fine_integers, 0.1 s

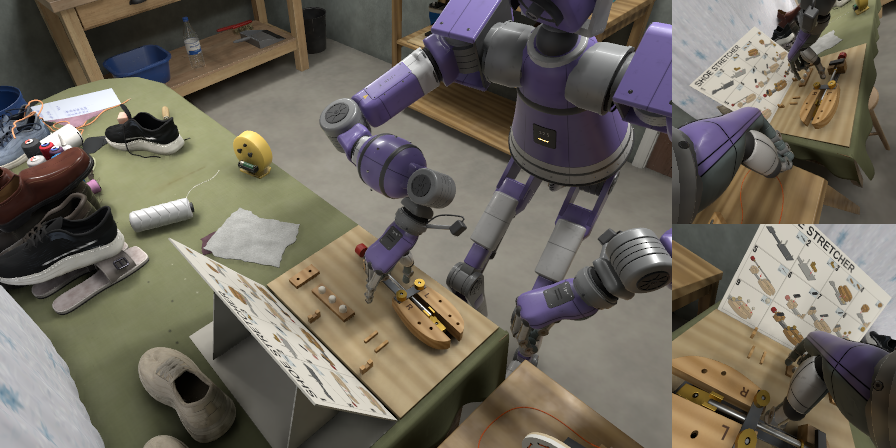R 506 -73 819, 2 -1 -100, 96 -28 2, 51, tips 15 3 124, 15 94 126, 6 44 75, -10 40 66. L 469 203 870, 0 0 -100, -64 77 0, 0, tips 15 -42 124, 22 -51 126, 4 -50 125, -12 -51 122. Base. Camera 1008 325 1595, -50 -53 -68, -67 74 -8
50629,-7269,81928,24950,18767,233,5124,1488,254,12420,1499,9385,12552,641,4371,7458,-1003,4036,6566,46867,20262,87035,-10733,29482,25,0,1452,-4158,12375,2163,-5107,12578,396,-4954,12487,-1218,-5070,12162,0,0,0

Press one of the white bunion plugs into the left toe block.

53849,-10593,81528,24325,19838,142,3855,1488,1154,11120,1499,8285,11352,649,4385,7476,-1001,4039,6523,46865,20259,87027,-10736,29483,34,0,1461,-4462,12280,2070,-4740,12449,391,-4979,12442,-1221,-5164,12169,-2,1,0
